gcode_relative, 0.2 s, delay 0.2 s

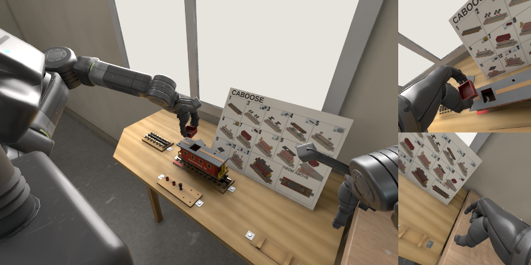R 444 -327 198, 0 0 -100, 100 0 0, 41, tips 15 8 124, 15 85 125, 7 43 74, -10 40 66, -22 39 60. L 510 170 164, 1 1 -100, -98 -19 -1, 39, tips 15 -19 124, 24 -73 126, 7 -73 126, -10 -42 56, -22 -41 51. Base. Camera 57 -278 586, 62 54 -56, 64 -77 -3

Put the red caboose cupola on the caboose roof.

T1 G91 G1 X0.0 Y0.0 Z0.0 A0.0 B0.0 C0.0 S41.3
T2 G91 G1 X-1.8 Y-5.9 Z-10.7 A0.1 B0.1 C-1.2 S24.7
